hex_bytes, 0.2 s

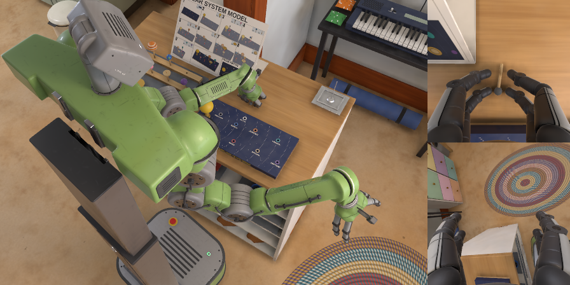R 398 1184 440, 42 91 -3, -68 29 -67, 126, tips 18 -74 147, 18 74 147, -18 74 147, -18 -74 147. L 124 1389 1057, 19 94 29, 83 0 -55, 26, tips 19 21 147, 18 -21 147, -18 -20 146, -18 20 146. Base. Camera 2260, -3 85 52, 100 3 0

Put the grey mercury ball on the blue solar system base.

8008008008008008000008008008008008008008008008008008008007F67FC7F57E8934832C8180080080080080080080080080080081E807800800800
